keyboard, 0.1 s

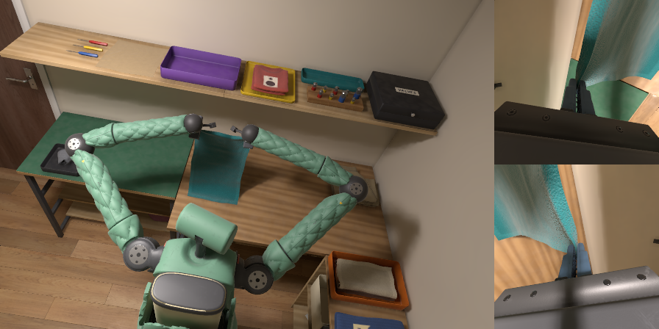R 174 1121 1214, 7 75 65, 8 -66 75, 4. L -87 1120 1241, 7 75 66, -8 66 -75, 4. Base. Camera 1547, 11 73 68, 99 -15 0

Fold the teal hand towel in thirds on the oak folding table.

R> d2 f7 w10 k1 x2 L> d1 f7 w11 k1 x2
